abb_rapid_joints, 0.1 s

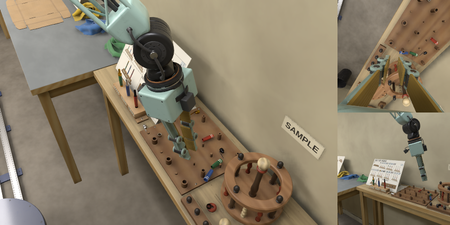R joints 31 37 101 -7 28 40, 758 -457 194, 18 -18 -97, 89 44 9, 24. Torso joints 144. Camera 453 -895 869, 35 61 -71, 87 -49 0
MoveAbsJ [30.8,36.7,100.9,-7.3,28.1,39.5], vmax, fine, tool0;
g_MoveTo 23.9;
Set_torso [143.7];

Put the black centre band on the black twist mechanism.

MoveAbsJ [32.9,40.8,99.4,-10.2,22.7,32.3], vmax, fine, tool0;
